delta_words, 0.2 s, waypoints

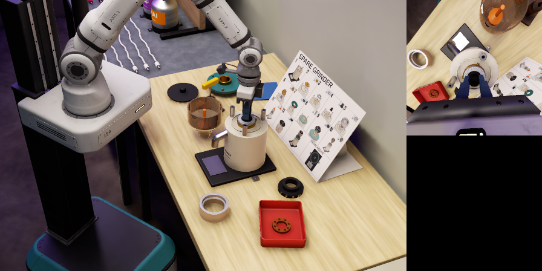R 138 1139 1459, 0 100 0, 28 0 96, 21. Base. Camera 1343, 0 64 76, 100 0 0

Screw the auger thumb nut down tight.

R near 1 cw 12 close 21 B500500500
